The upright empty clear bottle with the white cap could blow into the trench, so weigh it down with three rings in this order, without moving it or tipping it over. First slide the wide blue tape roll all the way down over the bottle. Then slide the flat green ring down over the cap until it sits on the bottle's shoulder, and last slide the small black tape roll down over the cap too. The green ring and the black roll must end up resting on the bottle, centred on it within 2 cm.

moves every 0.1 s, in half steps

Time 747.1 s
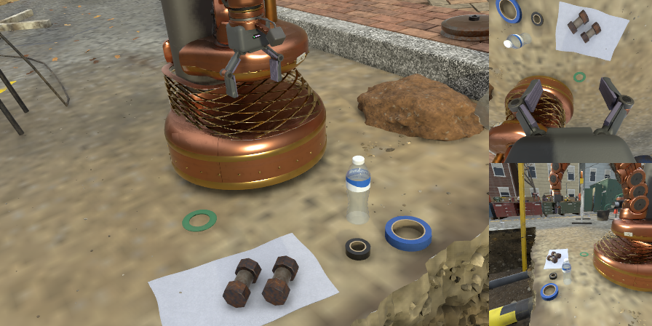C530 R494580467500600500417500444096e491480514

R500500500500500500460
R507504501500500500460
R517512503500500500460
R535526510499500498460
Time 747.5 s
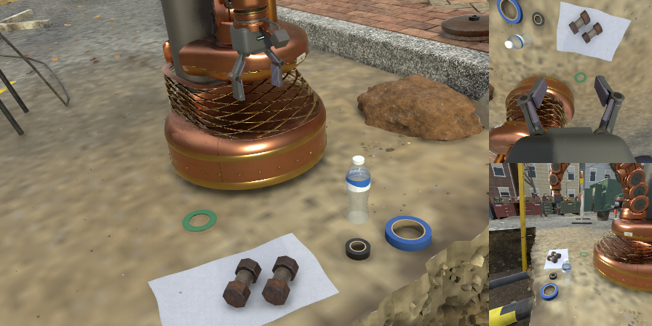C530 R497582467500600500417500444078e492481514

R555540515497502497461
R572552518494502496500
R581558523490504493500
R582560522488504492500
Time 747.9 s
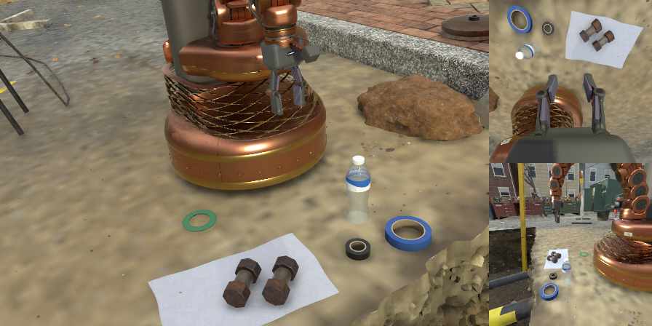C530 R510592471503600496416500445046e502485514

R582560522487504491500
R582564522487506491500
R582564520484506490500
R578568522484506490500
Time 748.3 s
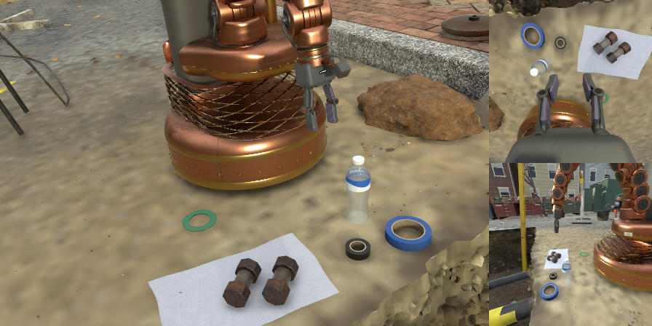C530 R530608476509598484414500449043e514493516

R577568520484504490500
R574570519485504491500
R573572520485506491500
R572574518484506490500
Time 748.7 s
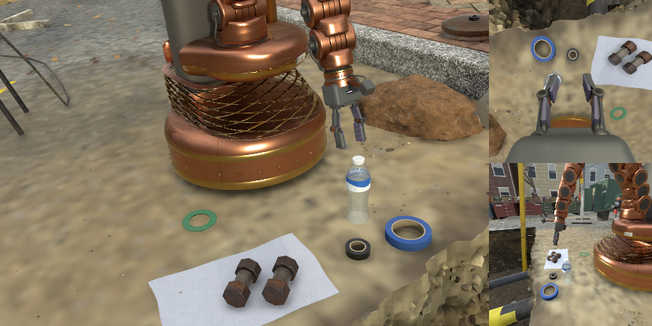C530 R546624480513596474412499452043e527505517

R572576518484504490500
R569578517485504491500
R566580519485506491500
R563580518485506491500
